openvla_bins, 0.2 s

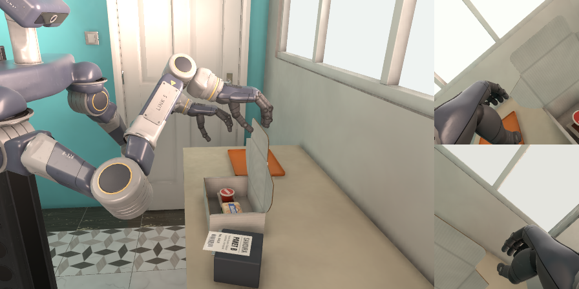R 100 -51 832, 43 82 37, 89 -44 -5, 22, tips 15 28 125, 21 65 125, 4 65 125, -12 66 122, -27 68 109. L 5 -41 1163, 46 83 31, -89 42 18, 69, tips 15 -5 125, 21 -88 126, 4 -89 125, -12 -89 122, -28 -91 109. Base. Camera 599, 2 -93 -36

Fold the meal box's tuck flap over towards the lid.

128 128 128 128 128 128 58 128 128 128 128 128 128 128 128 128 128 128 128 128 128 128 128 128 128 128 128 128 183 128 128 128 128 128 128 128 128 128 128 128 128 128 128 128 128 128 128
